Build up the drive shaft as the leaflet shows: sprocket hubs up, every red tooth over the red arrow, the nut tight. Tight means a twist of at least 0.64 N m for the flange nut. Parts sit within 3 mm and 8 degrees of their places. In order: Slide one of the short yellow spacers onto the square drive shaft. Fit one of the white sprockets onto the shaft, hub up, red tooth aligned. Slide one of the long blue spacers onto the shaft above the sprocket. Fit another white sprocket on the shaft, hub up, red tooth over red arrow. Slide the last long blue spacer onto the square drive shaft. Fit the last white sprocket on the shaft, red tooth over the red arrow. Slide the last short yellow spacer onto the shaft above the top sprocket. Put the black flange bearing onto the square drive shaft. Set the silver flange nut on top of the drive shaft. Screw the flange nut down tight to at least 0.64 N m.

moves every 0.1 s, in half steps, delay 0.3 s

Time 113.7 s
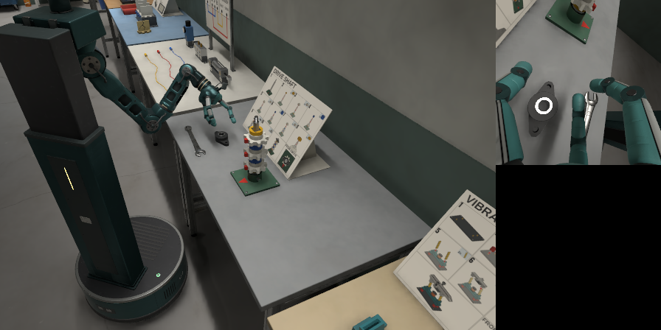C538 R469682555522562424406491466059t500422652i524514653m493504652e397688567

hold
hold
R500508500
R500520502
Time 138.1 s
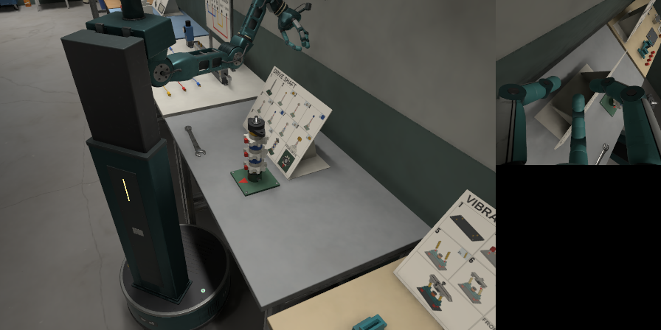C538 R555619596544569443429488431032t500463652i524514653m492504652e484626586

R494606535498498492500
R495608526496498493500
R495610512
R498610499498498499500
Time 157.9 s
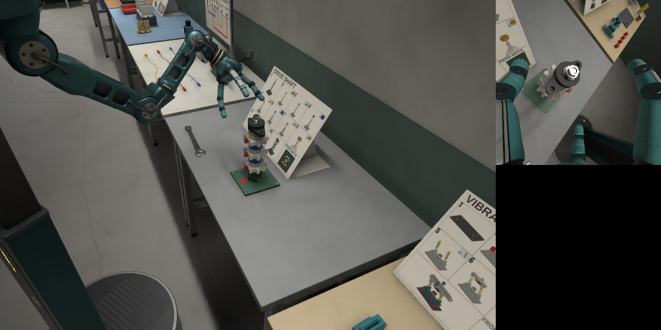C538 R498631504544565438428486433148t500417653i572541653m429541654e420629491

R505498497507500505500t500514500i493496500m507496500
R511494496515502510500i490494500m509495500
R517492493519502514500t500509499i491495499m508495499
R519490489524500519500t500505500i491495499m508495499
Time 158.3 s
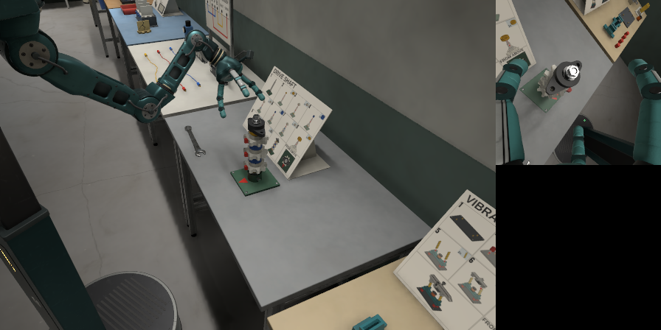C538 R498631503544566439428486432147t500419653i571541653m429541653e420629491

R520490487528500521500t500505500i491495499m509495499
R520488487530500522500t500505500i490494500m510494500
R519488485530500522500t500506500i489494500m510494500
R517488486530500522500t500507500i489493500m511494500
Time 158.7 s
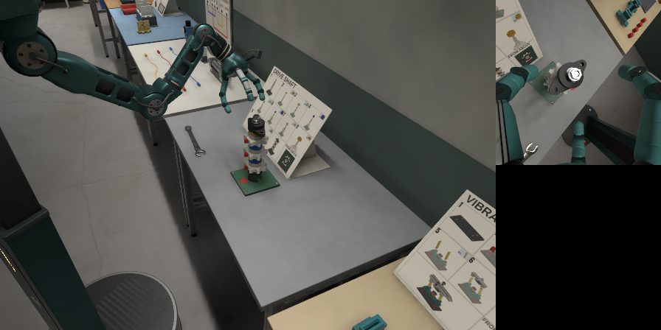C538 R501630502535579450429488431120t500432653i558534652m441534653e426625489

R516490484530500522500t500508500i489494500m510494500
R515492482530498522500t500508500i489494498m510494500
R513500482530498522500t500508500i489494493m510494495
R514516483530500520500t500508500i490494488m510494490
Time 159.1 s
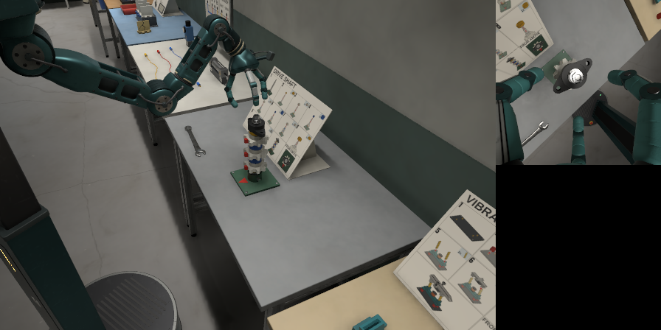C538 R504628500523591466430492429098t500438653i547527652m452528652e436618483

R515532485529500518500t500509500i489494487m510494486
R512544489524500514500t500512494i491495491m510494489
R509550491517500511500t500512490i497498496m505497494
R504544495t500511487i498499499m503498498
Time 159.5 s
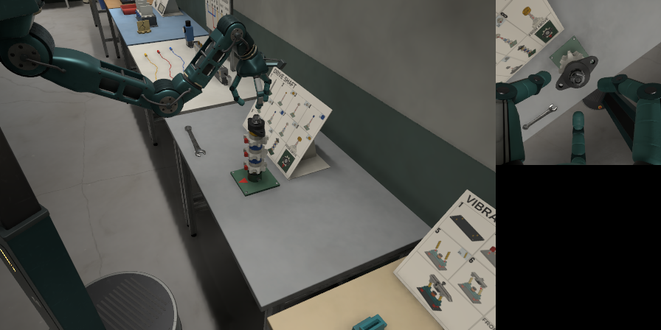C538 R507630497507599489432497427066t500450653i531518643m467519645e443614474

R500536500t500512489i498499499m503498499
R499528503t500508497i496498498m504498498
R499522503500500500500t500504502i490494495m510494495
R500512500t500495502i500500501m501500500
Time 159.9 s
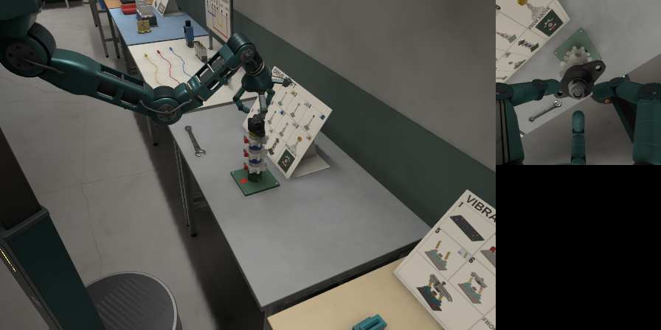C538 R509639495500600500432500427046t500465641i525515637m474515637e443616468

Rt500499497
Rt500502496
hold
R501500502
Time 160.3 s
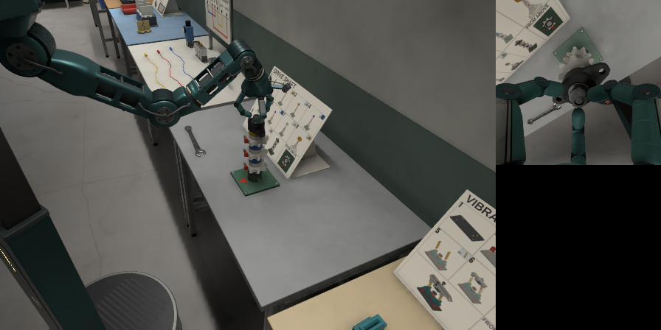C538 R509643496500600500432500427036t500469640i520512635m479512635e442618468

R510500506t500501500
R517500514t500501500
R499500528
R476500534
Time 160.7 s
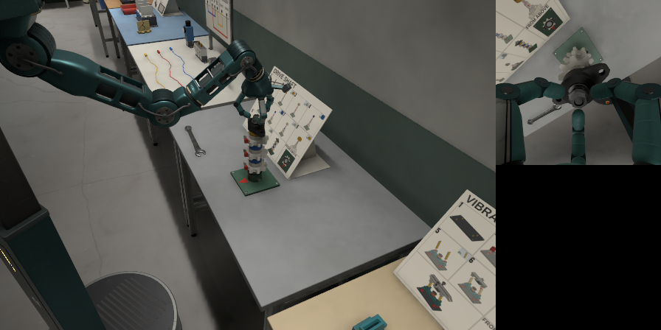C538 R509643496500600500432500427038t500472636i524514637m477513636e442618468

R457500505
R450502473i495497497
R475502450i493496497
R515500444
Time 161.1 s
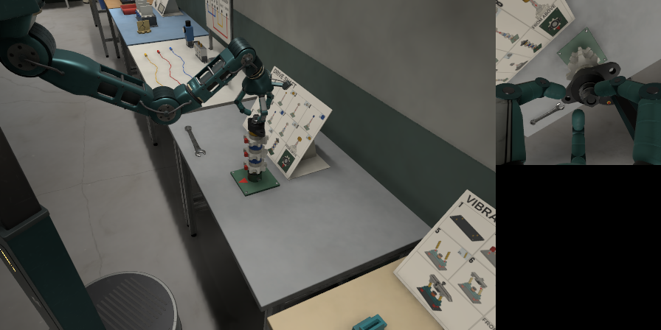C538 R509642500501600499432500427043t500473636i530517639m477513636e442617470

R552500462i499500500
R569504480t500506497
R552502519t500506497
R521498550t500501500
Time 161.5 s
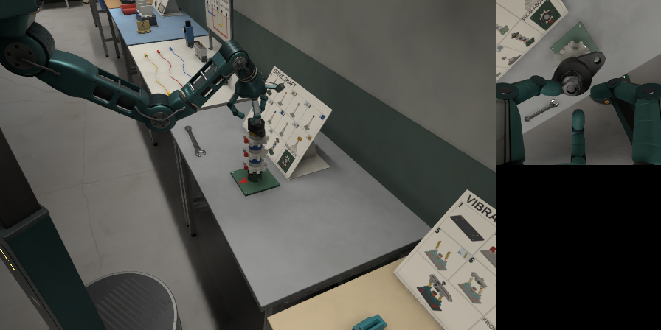C538 R505642493501600500433501426041t500466639i523513636m477513636e440622466

R485500568m507496498
R458504556m509495497
R446506510500500500500
R447504466m501500500
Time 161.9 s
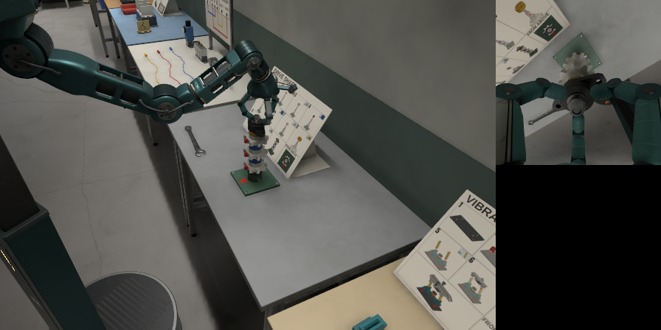C538 R513642496500600500432500427041t500473636i523513636m471517638e445614468

R468504442i493496499
R506500442i496498500
R548500462i499499500
R569506485t500509496
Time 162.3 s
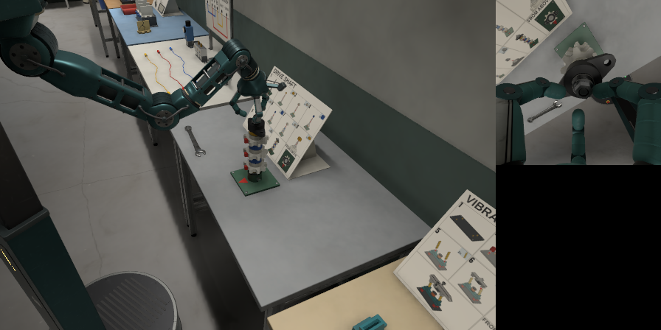C538 R504643496500600500432500426038t500473637i525514636m477513636e439621469

R555504520t500508496i501501500
R523498549t500502499
R485500563t500499500
R458504551t500498501m509495496
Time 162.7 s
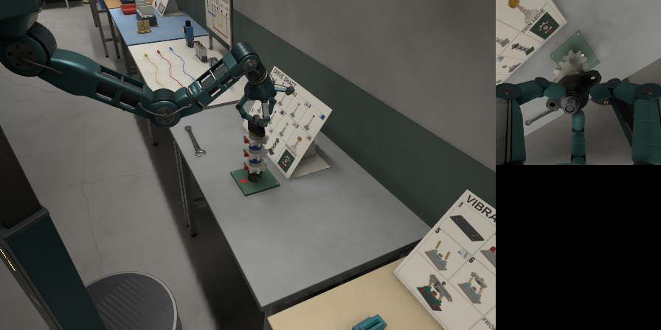C538 R512643492499600500432499426040t500473636i523513636m472516638e443617465

R446506510m504498498
R448502467m501500500
R471504443i493496499
R509500442i496497500
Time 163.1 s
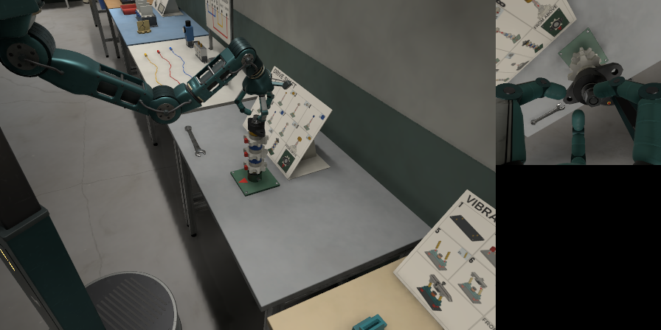C538 R510643501501600500432500427040t500473636i527515637m476514637e442617470

R548502462i499499500
R569506485t500508497
R555502520t500507497
R523496549t500502499
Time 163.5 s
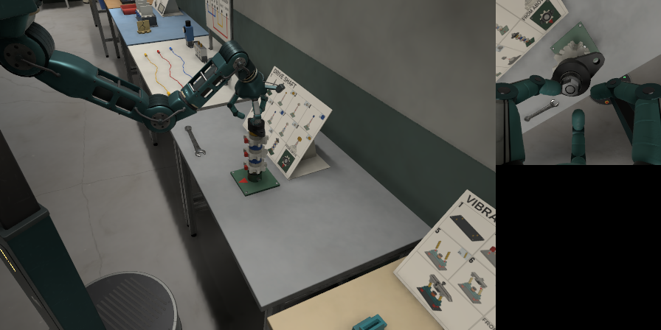C538 R504642494501600501433501426042t500466639i523513636m477513636e439622466

R485500563
R458504553t500499500m509495496
R446506510m504498498
R448502467m501500499
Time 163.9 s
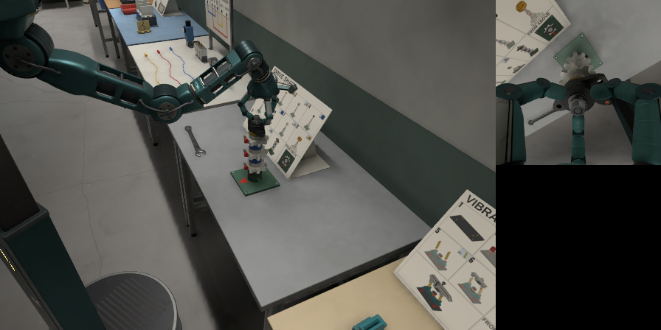C538 R513643495499600501432500426042t500474636i523513636m469518639e445614468

R469504444m499500501
R506500442i496498500
R546500468i499499500
R572504485
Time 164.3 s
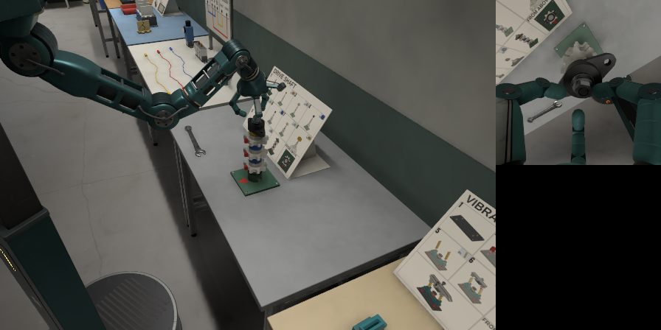C538 R504643496500600500432500427038t500473636i525514636m477513636e439621469

R558504518t500506498i501501500
R525498546t500502500
R486500561t500500501
R458504551m510494496
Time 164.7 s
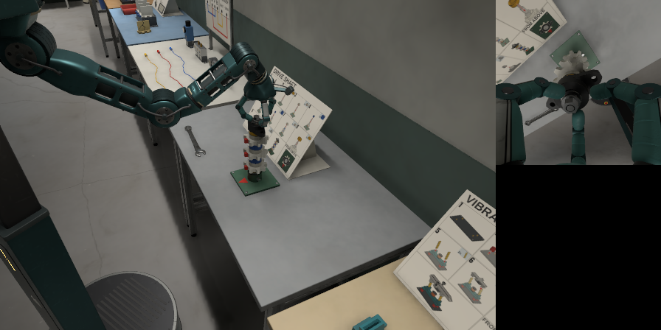C538 R512644492499600500432499426041t500472636i523513636m472516638e443618465

R444504511t500499500m504497498
R447502466m501499499
R469504444i493496499
R509500442i496498500
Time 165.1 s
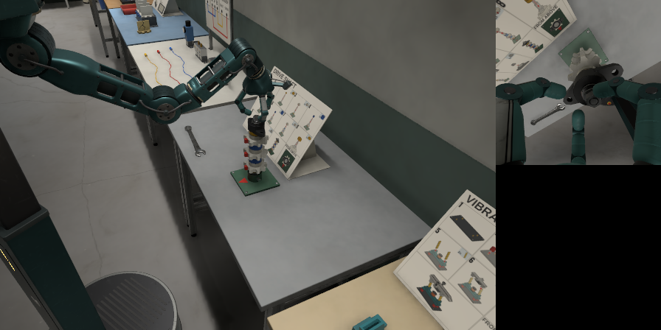C538 R510643501501600500432501427040t500473637i526515637m476514637e442617470

R549500461i499499500
R571504484t500508497m499500501
R555502520t500508497
R523498549t500502499
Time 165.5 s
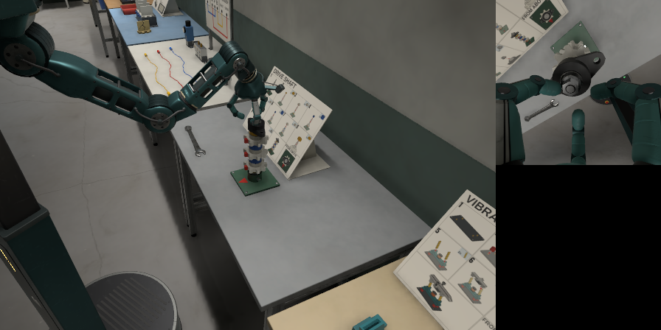C538 R505643493501600501433501426042t500465639i523513636m477513636e439622466

R485500563t500499500m508496497
R458504551m509495496
R446504510m504498498
R448502467m501500500
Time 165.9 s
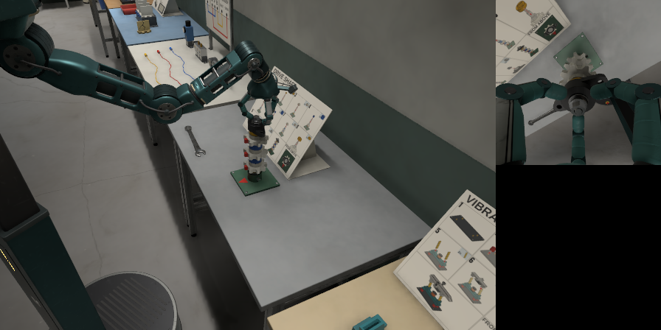C538 R513643496500600501432500426040t500474636i523513636m471517639e444614468

R470504446i493496498
R509500442
R548500462i499500500m499500500
R568504483t500508497
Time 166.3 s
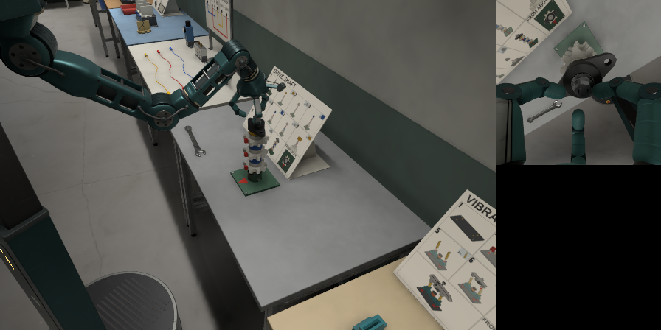C538 R504643496500600500432500427038t500473636i525514636m477513636e439622469

R555504520t500506498
R523500549t500502499
R485498563t500499500m507496498
R458502553m510495497
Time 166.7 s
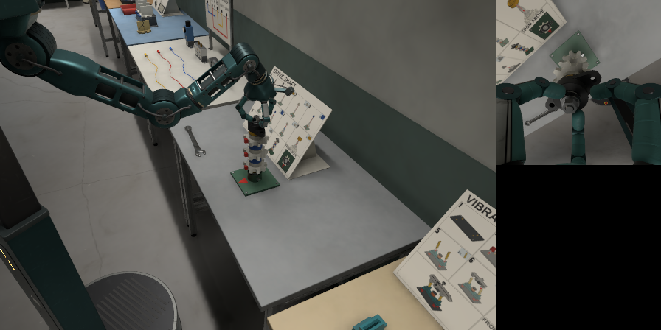C538 R511644492500600500432500426038t500472637i523513636m476514636e443618465

R446504510m504498499
R448502467m501500500
R469504444i493496498
R507500443
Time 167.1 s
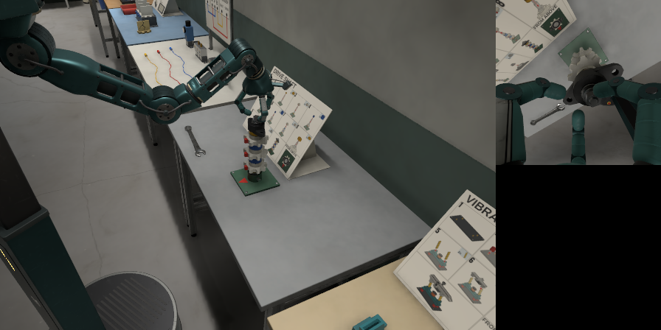C538 R509643501501600500432501427042t500473636i529517638m477513636e442617470

R537500477i499500500
R554504498t500505498
R530504513t500506498
R499500514t500502500
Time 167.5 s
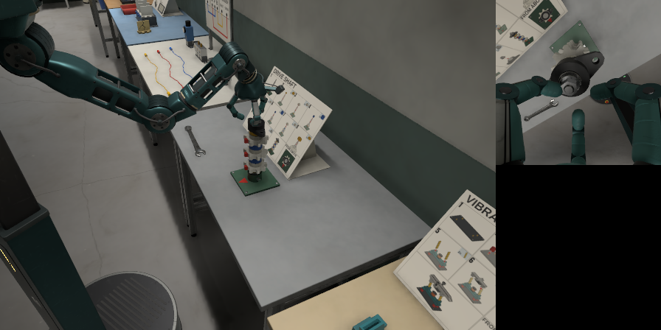C538 R504643494500600501433501426040t500468638i523513636m477513636e439622466

R484496513t500500501
R488496511
Rt500499500
hold
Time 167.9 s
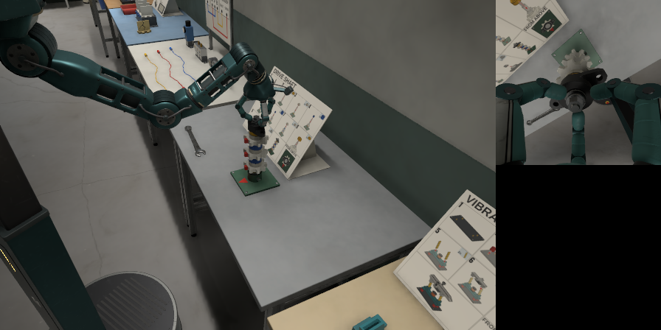C538 R510644494499600500432500427037t500474636i523513636m476514636e442618467

hold
hold
hold
R498498501
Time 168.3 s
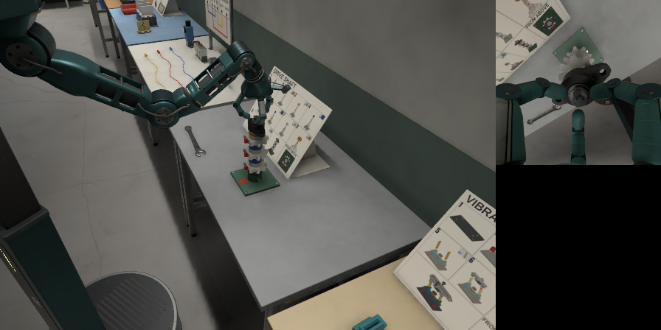C538 R509644496500600500432500427037t500473636i523513636m476514636e441619468

hold
hold
hold
R512500505
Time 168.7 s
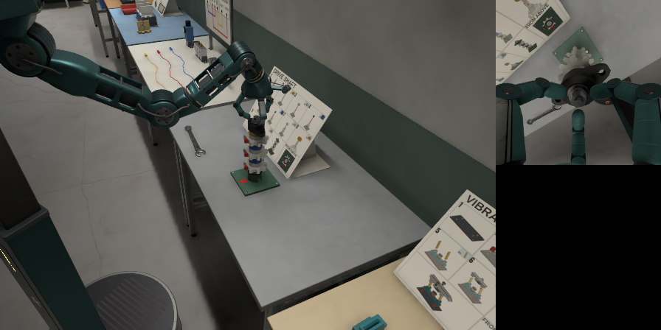C538 R509644496500600500432500427037t500473636i523513636m476514636e442619468

R517500514
R499500530
R474502535
R457502505
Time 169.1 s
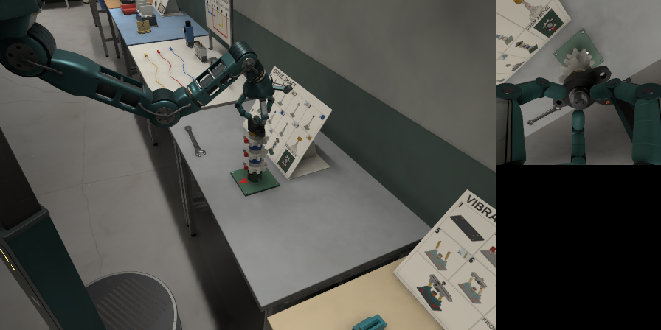C538 R510644496500600500432500427037t500473636i523513636m476514636e442618468

R452504472
R475504450
R512502443i498499500
R549502461
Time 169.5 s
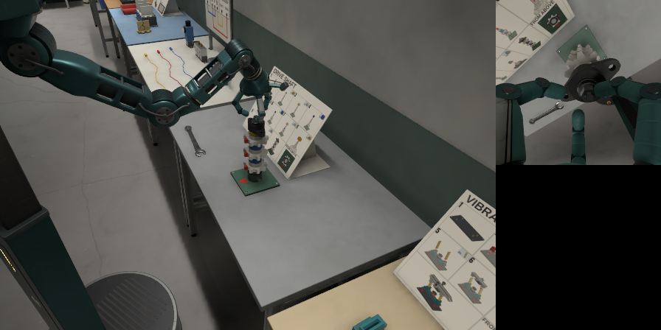C538 R506644499500600500432500427040t500473636i526515637m477514636e440619470

R567504481t500507497i500500501
R552502519t500506497i501500500
R522498552t500501499
R485500568t500500501
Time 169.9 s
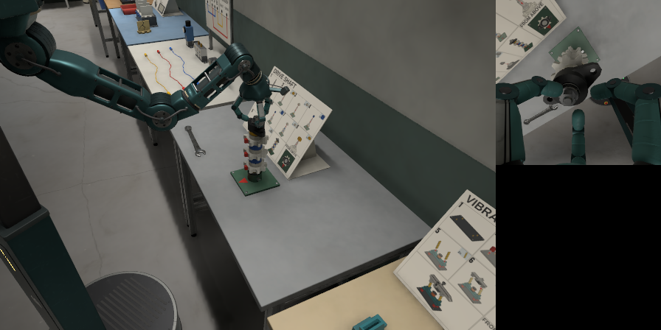C538 R507644492500600500433500426040t500468638i523513636m477514636e441620465

R459504555t500499501m510494497
R447506507m504498498
R447502466m501500500
R468504442i493496499
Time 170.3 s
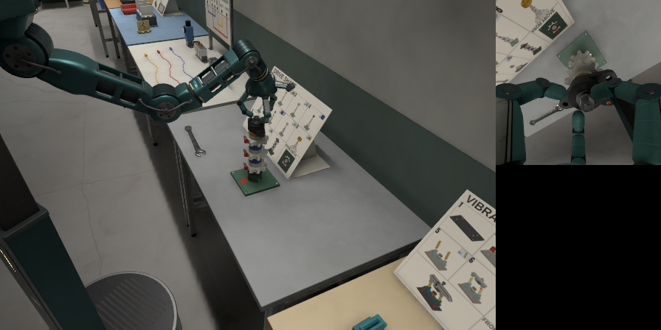C538 R512643498500600501432500426040t500473636i524514636m474515637e444615469

R508500441
R548502462i499499500
R569506485t500509496
R555502520t500508496
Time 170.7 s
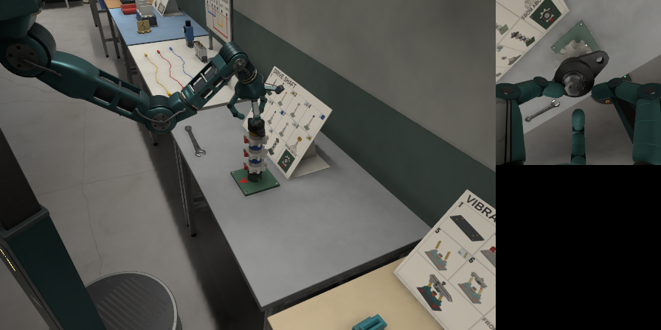C538 R503643495501600501433501426041t500467639i524514636m477513636e438623467

R523498549t500502499
R484500566t500499501
R459504555i501500500m510494496
R446506510m504498498
